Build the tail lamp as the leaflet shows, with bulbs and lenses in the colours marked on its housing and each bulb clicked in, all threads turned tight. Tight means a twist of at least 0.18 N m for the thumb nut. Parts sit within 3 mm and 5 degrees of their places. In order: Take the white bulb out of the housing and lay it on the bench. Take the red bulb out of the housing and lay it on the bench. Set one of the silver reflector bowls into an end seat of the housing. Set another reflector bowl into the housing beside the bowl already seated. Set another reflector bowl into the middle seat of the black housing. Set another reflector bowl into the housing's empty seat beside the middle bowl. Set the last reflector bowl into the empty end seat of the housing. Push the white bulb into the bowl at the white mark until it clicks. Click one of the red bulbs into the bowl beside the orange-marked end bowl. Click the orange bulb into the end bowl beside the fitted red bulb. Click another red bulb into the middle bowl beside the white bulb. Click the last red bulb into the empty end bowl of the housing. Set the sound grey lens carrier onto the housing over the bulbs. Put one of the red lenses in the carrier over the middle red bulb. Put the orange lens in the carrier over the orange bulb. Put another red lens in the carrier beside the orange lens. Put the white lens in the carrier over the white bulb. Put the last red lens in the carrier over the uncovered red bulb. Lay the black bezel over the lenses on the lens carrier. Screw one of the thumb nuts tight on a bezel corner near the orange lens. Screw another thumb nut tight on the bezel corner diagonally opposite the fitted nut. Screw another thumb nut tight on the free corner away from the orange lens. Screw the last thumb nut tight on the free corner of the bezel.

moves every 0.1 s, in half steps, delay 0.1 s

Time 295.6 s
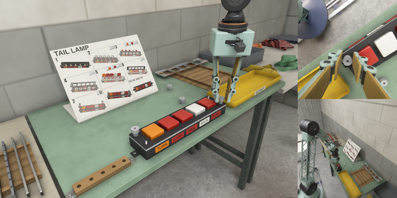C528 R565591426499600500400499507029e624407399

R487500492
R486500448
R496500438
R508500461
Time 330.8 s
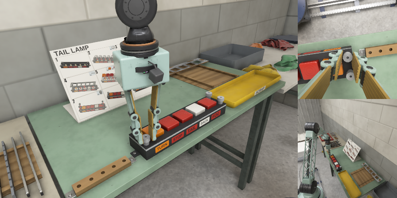C528 R493591367500600500407500463025e580426371

hold
R500500500500506500500
R500500500500534500500
R500500500500566500500
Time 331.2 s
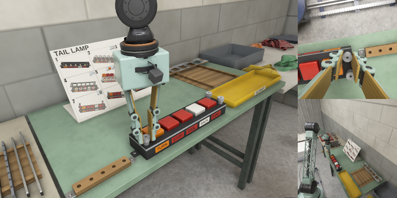C528 R493591367500600500404500471025e580426371

R500500500500582500500
R500500500500582500500
R500500500500566500504
R501500502498540501500
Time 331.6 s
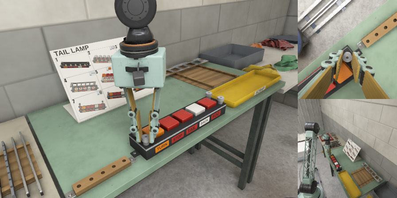C528 R493591367500600501403500524025e580426371

R501500502498520501500
hold
hold
hold
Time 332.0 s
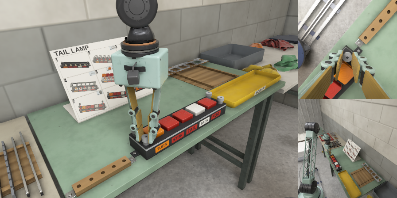C528 R493591368499600500405500532025e580426371

hold
R500500500500518500500
R500500500500534500500
R500500500500532500500
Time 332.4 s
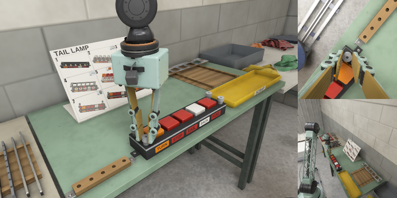C528 R493591368500600500409500542025e580426371

R500500500500518500500
R500500500500508500500
hold
hold
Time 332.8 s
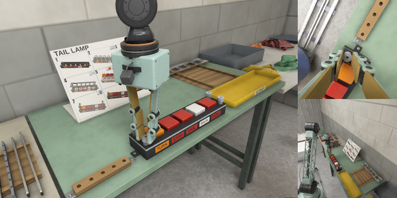C528 R493591368500600500413500550025e580426371

R500500500500518500500
R500500500500534500500
R500500500500530500500
R500500500500518500500
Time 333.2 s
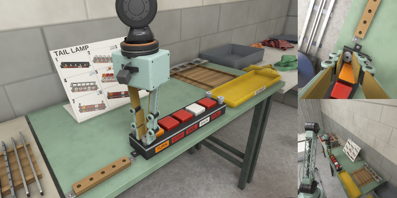C528 R493591368500600500423500564025e580426371

hold
R500500500500504500504
hold
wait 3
R500500500500518500500
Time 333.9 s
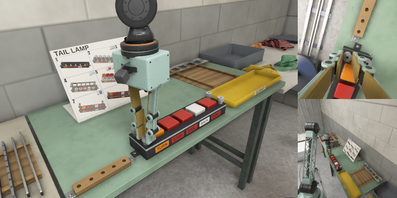C528 R493591368500600500424500565024e580426371

R500500500500534500500
R500500500500532500500
R500500500500520500500
R500500500500510500500
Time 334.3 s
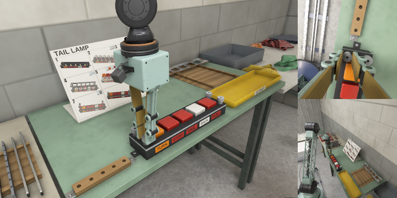C528 R493591368500600500436500577025e580426371

hold
hold
R500498500500502500510
R500498500500502500509
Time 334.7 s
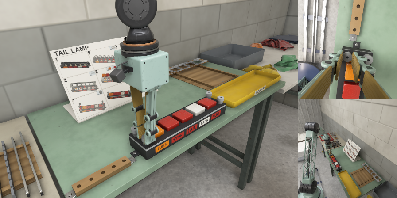C528 R493591368500600500438500578025e580426371

hold
hold
R500488500
R500464500
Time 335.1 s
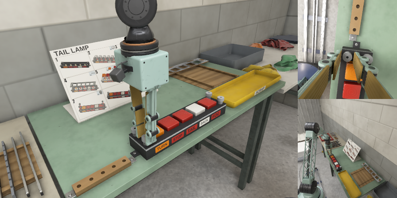C528 R493590368500600500438500579034e581426371

R500434500500500500511
R500412500
R499398498500500500520
R500394500
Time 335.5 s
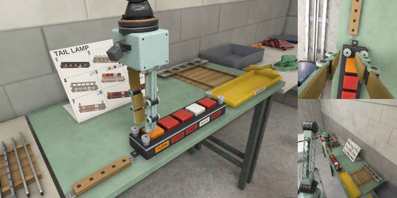C528 R493573368499600500438499579054e590420372

R500402500500500497506
R500420500
R499450498
R500476500
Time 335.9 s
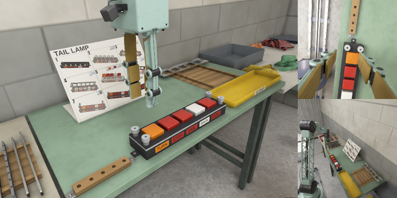C528 R493556367500600500438500579060e597416372

hold
hold
R500500500500500500500
R500500500
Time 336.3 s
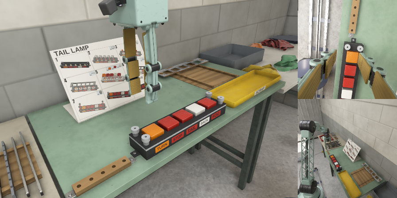C528 R493556367500600500438500579060e598416372

hold
hold
hold
hold
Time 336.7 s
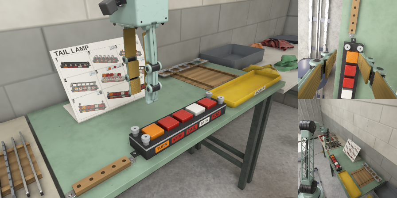C528 R493556367500600500438500579060e598416372

hold
hold
hold
hold
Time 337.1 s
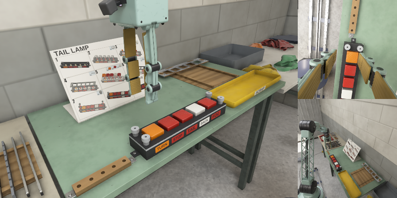C528 R493556367500600500438500579060e598416372

done
